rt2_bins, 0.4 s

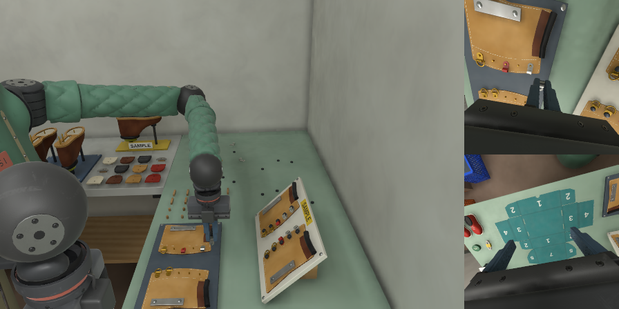R 548 -541 323, 0 0 -100, 0 100 0, 110. L 640 8 69, 0 0 -100, 100 -3 0, 9. Base. Camera 734 -809 707, -3 90 -43, 100 1 -4

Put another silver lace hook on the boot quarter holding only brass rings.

0 128 128 128 128 128 128 0 92 82 128 127 127 134 254 128 128 128
